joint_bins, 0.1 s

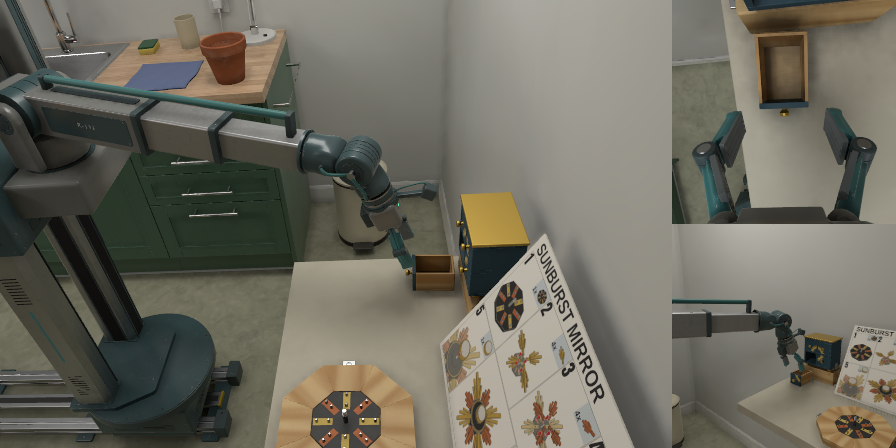R joints 19 86 147 147 6 -65 -16, 845 -252 910, 37 -3 -93, -8 -100 0, 76. Torso joints 683. Camera 788 -1045 1619, -8 78 -62, 100 3 -9

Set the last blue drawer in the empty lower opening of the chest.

128 126 130 130 128 130 128 201 128
